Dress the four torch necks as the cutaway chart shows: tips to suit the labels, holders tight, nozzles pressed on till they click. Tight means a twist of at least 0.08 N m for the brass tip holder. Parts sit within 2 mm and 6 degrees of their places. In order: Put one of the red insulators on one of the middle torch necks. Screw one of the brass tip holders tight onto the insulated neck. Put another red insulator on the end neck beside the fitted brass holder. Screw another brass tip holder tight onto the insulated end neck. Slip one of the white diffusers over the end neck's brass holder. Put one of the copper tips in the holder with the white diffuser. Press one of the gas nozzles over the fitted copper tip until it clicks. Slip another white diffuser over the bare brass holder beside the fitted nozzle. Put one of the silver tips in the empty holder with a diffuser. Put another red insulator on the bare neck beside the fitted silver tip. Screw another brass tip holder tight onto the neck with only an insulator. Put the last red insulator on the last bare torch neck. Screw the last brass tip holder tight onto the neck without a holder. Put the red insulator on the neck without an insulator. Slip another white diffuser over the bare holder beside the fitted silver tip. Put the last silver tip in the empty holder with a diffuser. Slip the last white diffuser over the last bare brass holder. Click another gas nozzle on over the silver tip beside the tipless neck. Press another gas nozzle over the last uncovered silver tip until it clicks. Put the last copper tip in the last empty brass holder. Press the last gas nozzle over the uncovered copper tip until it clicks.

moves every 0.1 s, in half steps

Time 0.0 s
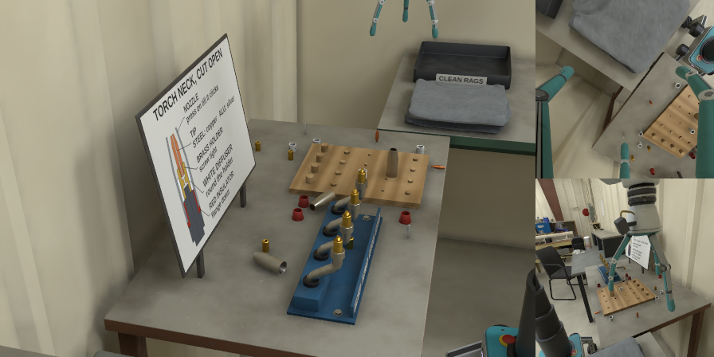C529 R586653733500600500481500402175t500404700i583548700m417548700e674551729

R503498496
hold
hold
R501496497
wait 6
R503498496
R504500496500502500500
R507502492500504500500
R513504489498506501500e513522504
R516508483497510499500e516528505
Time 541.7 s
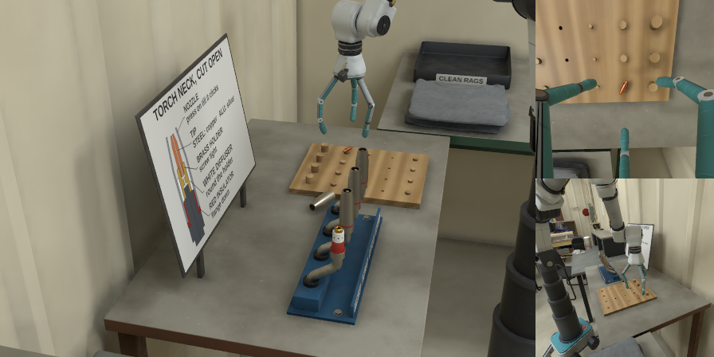C529 R543700673500600500432500574105t500445700i553531700m448530700e596553689

Rt500512500i491494500m510494500
Rt500512500i490494500m510494500
Rt500512500i490495500m510494500
Rt500512500i490494500m510494500
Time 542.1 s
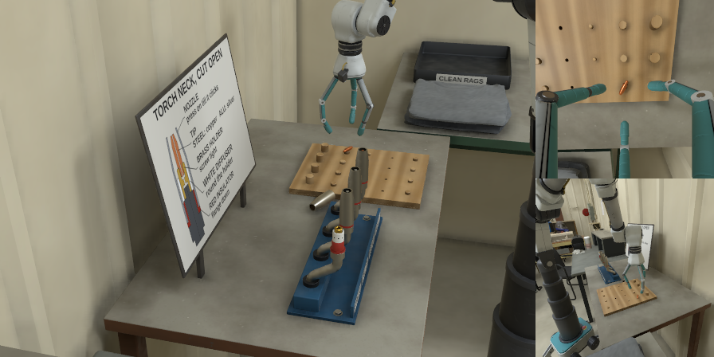C529 R543700673500600500432500574074t500461700i541524700m461522700e596553689

Rt500512500i490494500m511494500
Rt500512500i489494500m511494500
Rt500512500i489494500m511494500
Rt500506500i489494500m511494500
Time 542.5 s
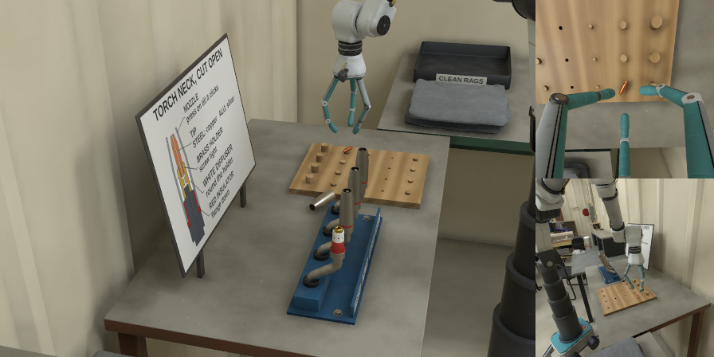C529 R543700673500600500432500574046t500475700i529517700m474515700e596553689

Rt500505500i489493500m510494500
Rt500504500i495497500m505497500
Ri495497500m504498500
Rt500504499i495497498m505497498
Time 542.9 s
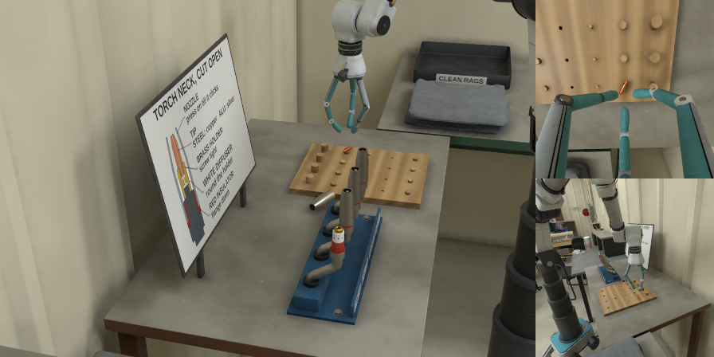C529 R543700673500600500432500574026t500482700i518510700m483510700e596553689

Rt500501500i497498500m501499500
Rt500499500i499500500
hold
hold
R506492504484532513500
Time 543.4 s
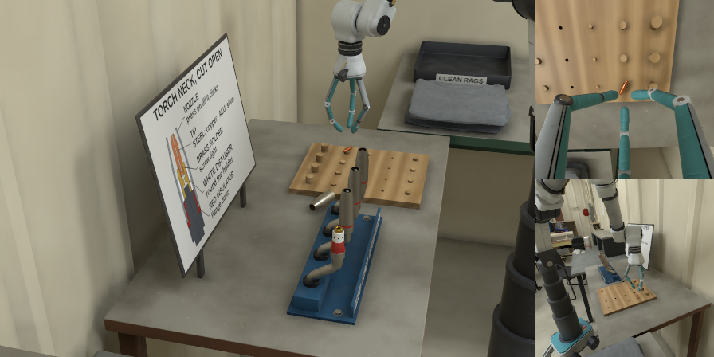C529 R542700673500600500433501574024t500481699i516509700m484509700e596553689

R511488508467562523500
R514488515460576527500
R513492516461572524500
R511498517464562518500
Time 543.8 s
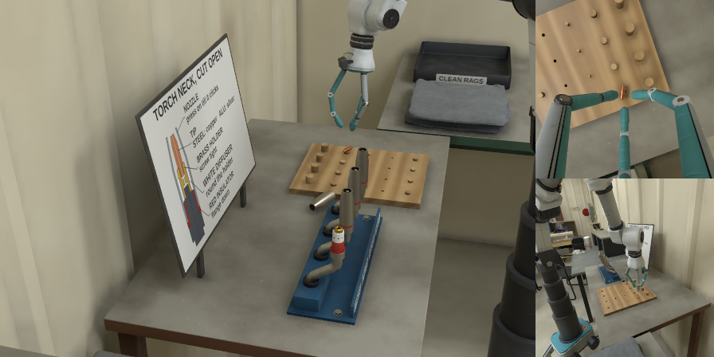C529 R543698674484597482463511592024t500481699i516509700m484509700e602548689

R510504515465556515500
R511506513463552512500
R513508507462550510500
R512508505459550507500
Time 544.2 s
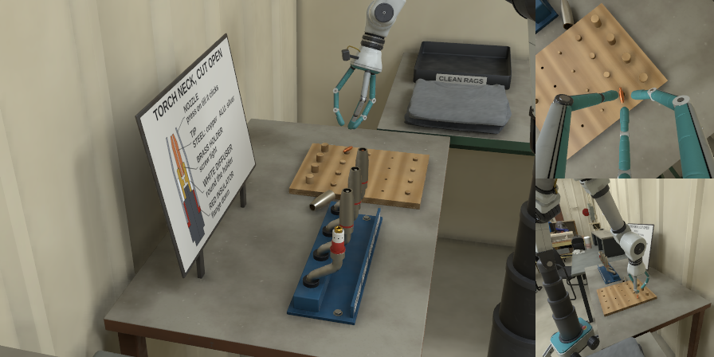C529 R544699676471591470490528595024t500481699i516509700m484509700e613553692

R509508504458548505500
R506508504455548505500
R507508505454546503500e578594517
R507508505453544501500e584604512
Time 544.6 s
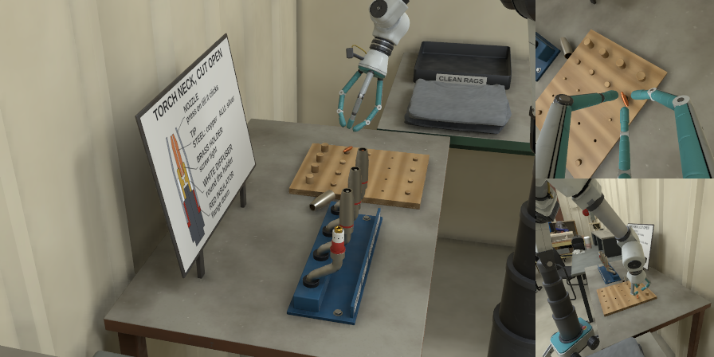C529 R544700677459582459513550586024t500481699i516509700m484509700e627565695

R507510505452542502500e583608505
R507510505451540500500e582616499
R507512505449538496500e572622495
R505512506446536496500e568624488
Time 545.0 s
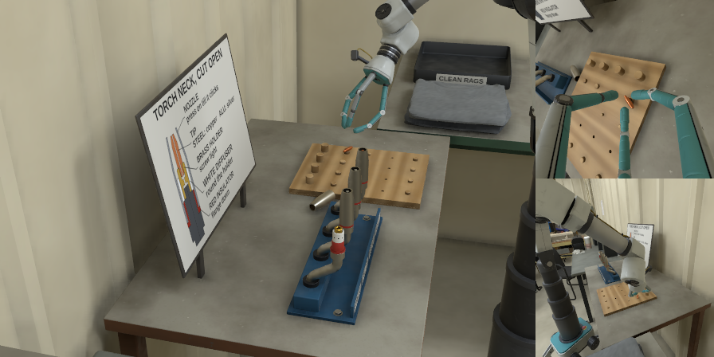C529 R545701678450569449530570565024t500481699i516509700m484509700e640581695

R507514505448534495500e558624482
R507524505458528496500e546616479
R508532507470520497500e530600480
R505528506e513572487
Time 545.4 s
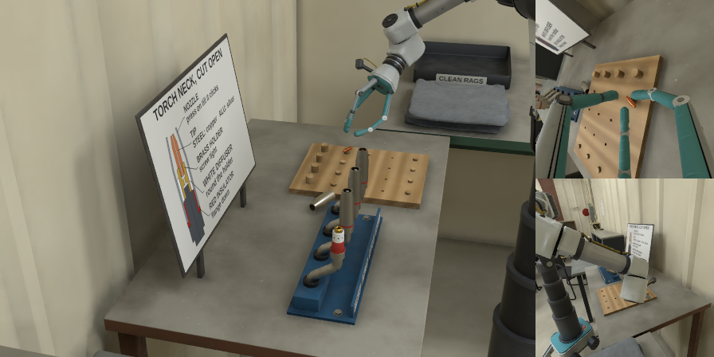C529 R546705679443558442539581543024t500481699i516509700m484509700e649598692

hold
R500506500
hold
hold
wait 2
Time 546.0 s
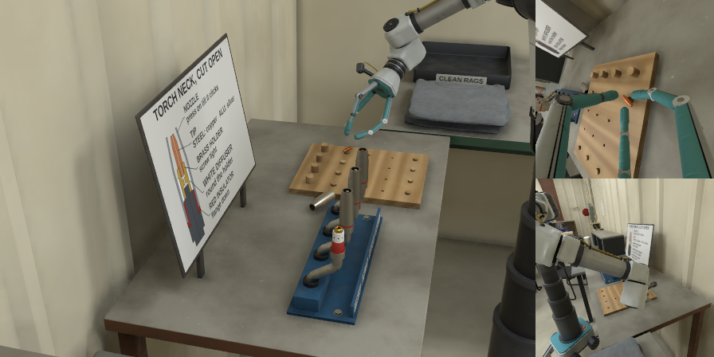C529 R546706680442557442540582541024t500481699i516509700m484509700e650603691

hold
R496496497
hold
hold
R498498496
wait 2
R497506486e500520496
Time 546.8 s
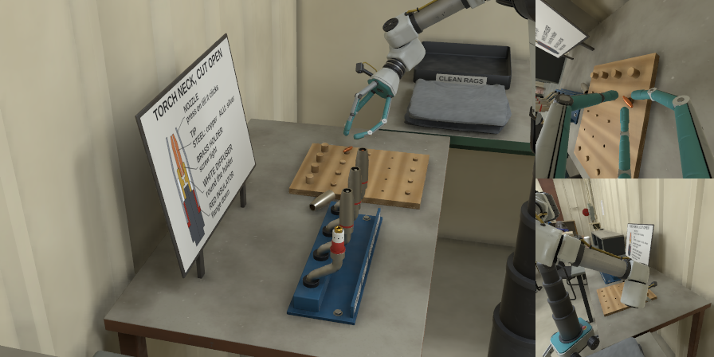C529 R545706679442557442540582541024t500481699i516509700m484509700e650603692

R496512475e504534491
R496518466499500498500e504534491
R496520464
R496516473
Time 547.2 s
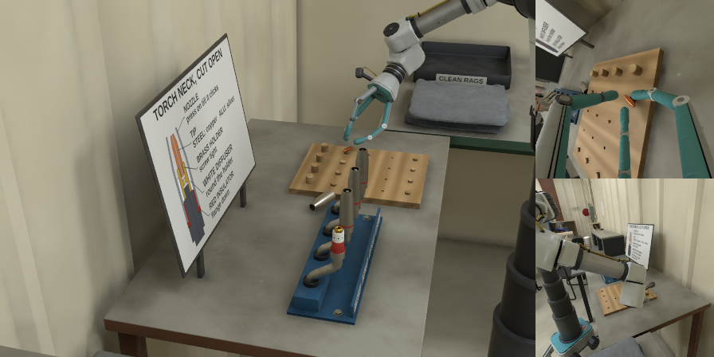C529 R545709676442557442540582540024t500481699i516509700m484509700e651606690

hold
hold
R500498496
hold
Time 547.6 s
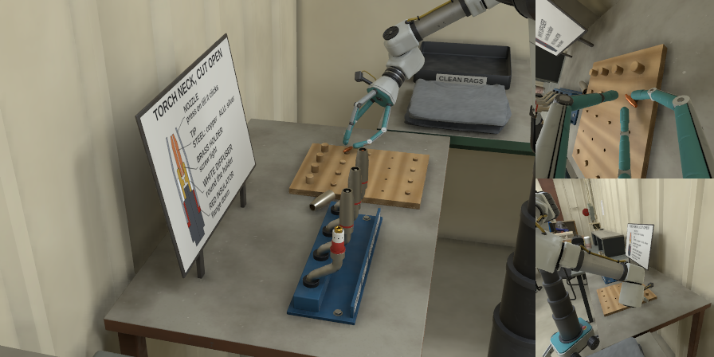C529 R544710674443557442541582540024t500481699i516509700m484509700e651607690

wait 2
R498502496
R498506496
R497510495
R497510495e497526495
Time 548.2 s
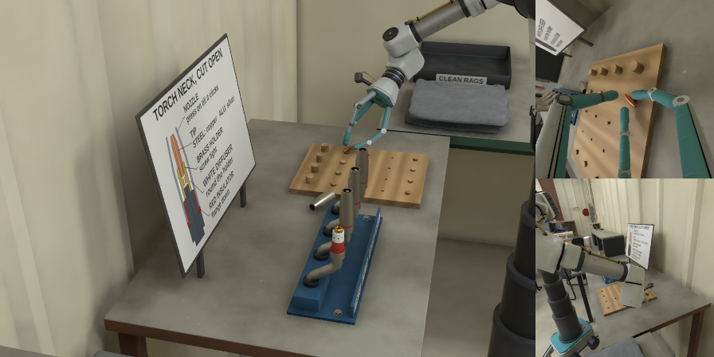C529 R544711673443557442541582540024t500481699i516509700m484509700e650607690

R497510495e501530493
R497508495e504530491
R498506496e501524493
R498504496
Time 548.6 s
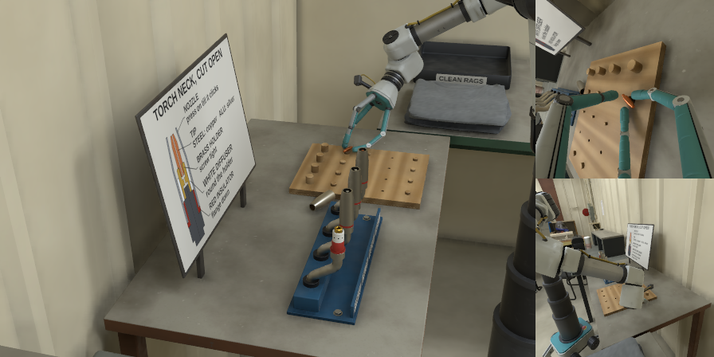C529 R544713673443557442541582540024t500481699i516509700m484509700e651611689

hold
hold
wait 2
R498500496t500501499i498499499m503499499
Rt500505499i493496498m507496498
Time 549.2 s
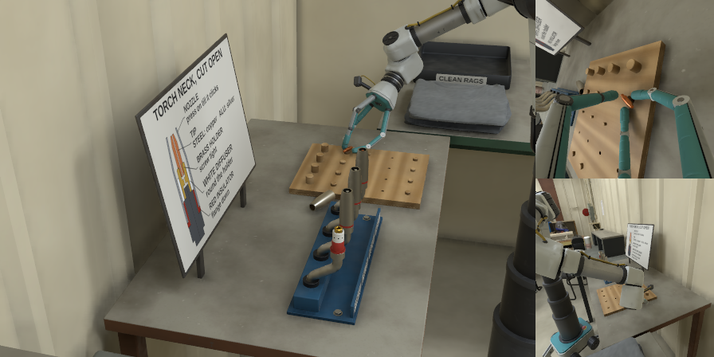C529 R544713673443557442541582540023t500482699i516509699m485509700e651612689

Rt500504500i496498500m504498500
R501500497i498498501m503498501
R501500497t500503501i498499501m502499501
Rt500504500i497498500
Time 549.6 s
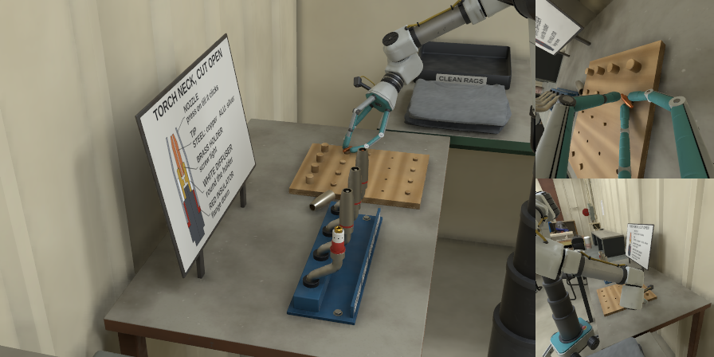C529 R544714673443557442541582540013t500486699i511506699m490506700e651612689

Rt500499500i499500500
Rt500502499i494497498m507497498
R499494498t500503498i493496497m508496497
R499488498t500505498
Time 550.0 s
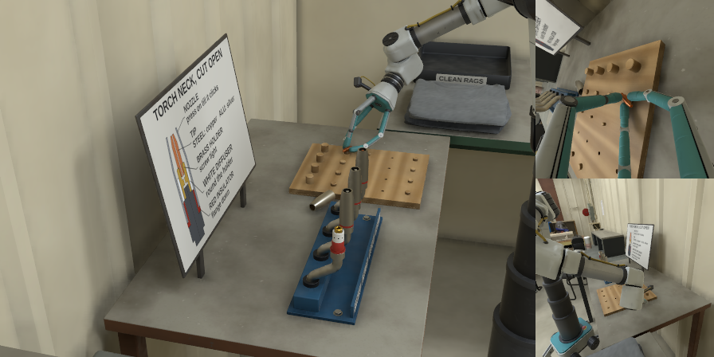C529 R544714673442557442541582540008t500490698i511505699m492504699e651612689

R501478497t500502499
R501470497t500501500i493498498
R501462497
R499458498
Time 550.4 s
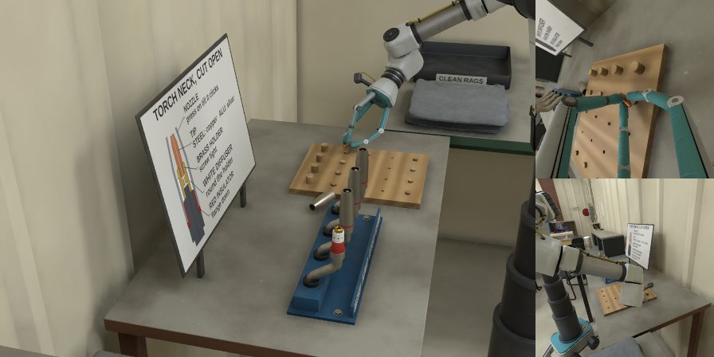C529 R544710673443557442541582541006t500491698i510504699m491503699e652609689

R498452496
R499454498
R499464498
R499478498
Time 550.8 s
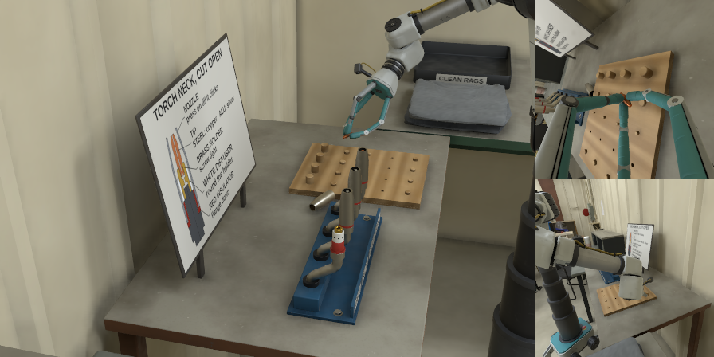C529 R544704673443558442541582541006t500491698i510504699m491503699e654605689

hold
hold
hold
hold
R490486476513486509500
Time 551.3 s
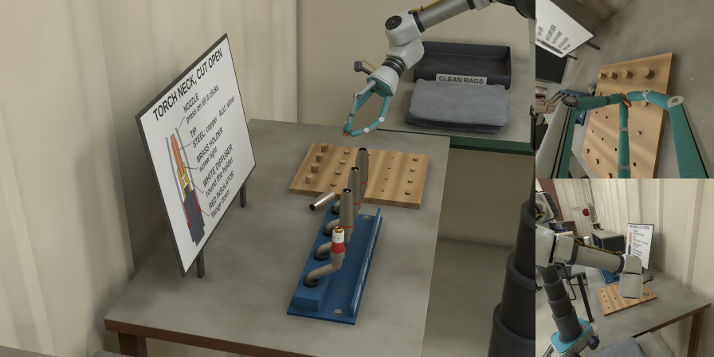C529 R544703673443557442541582540006t500491698i510504699m491503699e654604689

R478474451529468517500
R467462416546446529500
R463458391556430537500
R462456371560418544500e459466521
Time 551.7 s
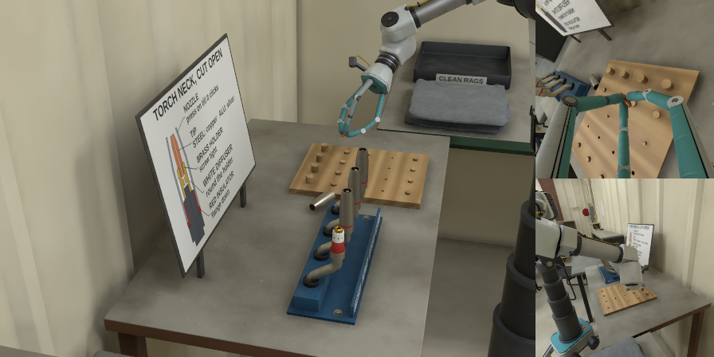C529 R540699663449562441519575563006t500491698i510504699m491503699e652600691

R464456361562412547500e444470522
R464458357558406549500e431476523
R465460354556404550500e416476524
R464460352550400551500e400482523
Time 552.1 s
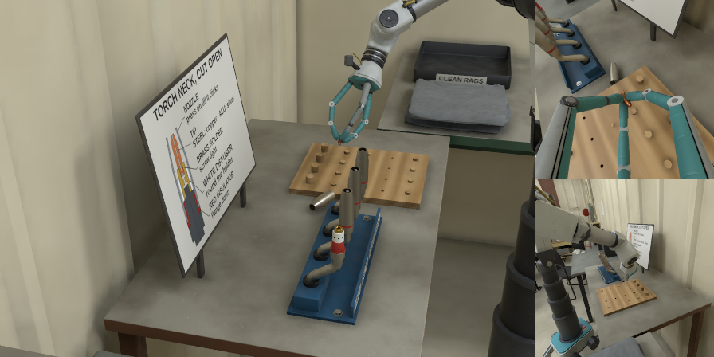C529 R535693642462571440465549580006t500491698i510504699m491503699e642594695

R466460352547400550500e392486521
R465460354543396550500e381494517
R467462353538396550500e364496510
R465462354534394550500e353500502
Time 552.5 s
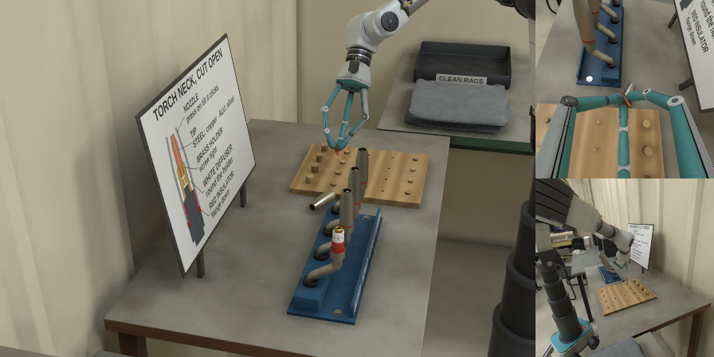C529 R531688622474576441422519559006t500491698i510504699m491503699e623592698

R468462355530394547500
R472466373524406539500
R478472397518422531500
R482476415512436528500
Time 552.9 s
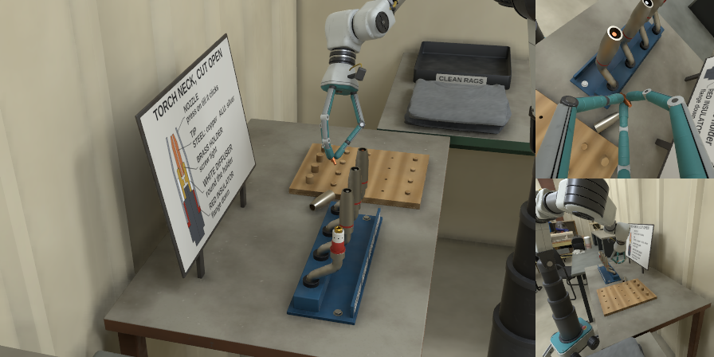C529 R527683601487581443401491510006t500491698i510504699m491503699e600591697

R486478422510442524500
R487480424507444523500
R485480425506444521500
R485480425506442521500
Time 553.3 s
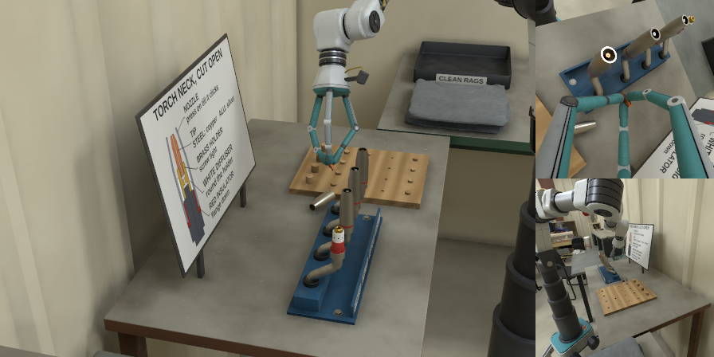C529 R524680587496583444406477473006t500491698i510504699m491503699e585590692

R486480427506442521500
R485480425504442521500
R486480427502442521500e415482455
R485480425501442520500
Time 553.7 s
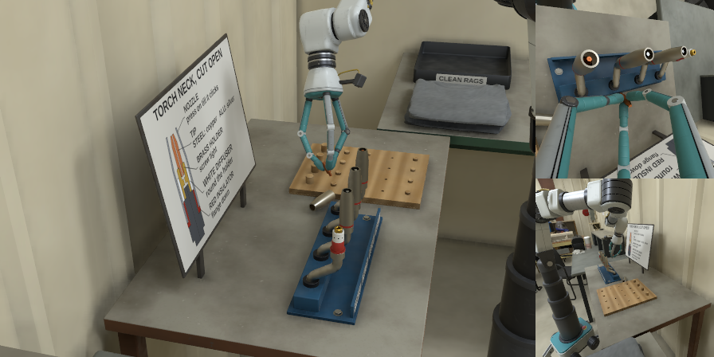C529 R522678578502584446420469448006t500491698i510504699m491503699e570588686

R486480427501442520500
R486480427499442521500
R486480427499444521500
R487478424496442520500
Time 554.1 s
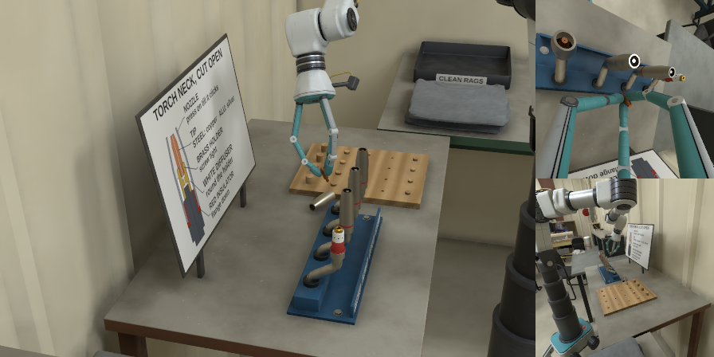C529 R519675565511585449448461424006t500491698i510504699m491503699e557586677

R487480424496442520500e432486436
R487480424494442519500e433488433
R489482425494442519500e436490431
R490482427493442517500
